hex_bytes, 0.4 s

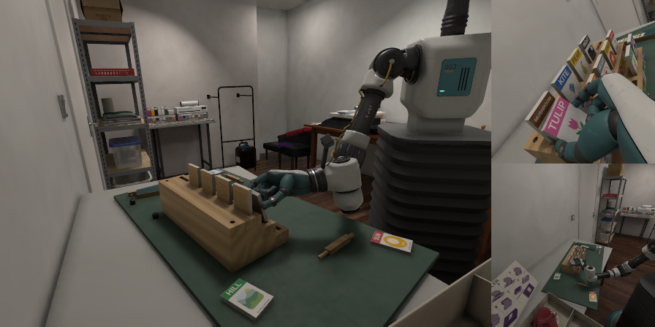R 15 250 547, -74 33 -59, -64 -8 76, 33, tips 15 14 124, 15 80 125, 6 45 63, -10 43 56, -22 42 51. Base. Camera 387, -1 29 96, 100 4 0

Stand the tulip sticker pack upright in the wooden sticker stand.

7EA7DB83E800800800D02800800800800800800800800800800800800800800800800800800
